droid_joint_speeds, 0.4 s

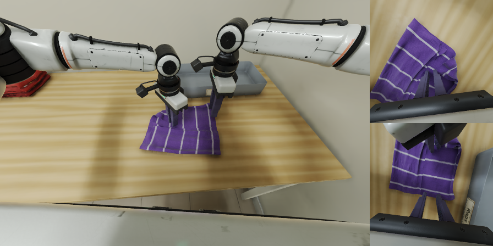R joints 99 23 -99 86 99 -85 -34, 497 -91 63, 0 0 -100, 100 9 0, 32. L joints 100 21 -107 93 97 -77 22, 467 71 17, 2 1 -100, 75 66 2, 14. Torso joints 273. Base. Head 3 53. Camera 144 4 434, 60 3 -80, 5 -100 0

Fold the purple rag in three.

[0.00, 0.00, 0.00, 0.00, 0.00, 0.00, 0.00, 0.75, -0.03, 0.01, 0.00, -0.06, 0.01, -0.01, -0.07, 0.76, 0.000, 0.000, 0.000, 0.000, 0.00, 0.00]
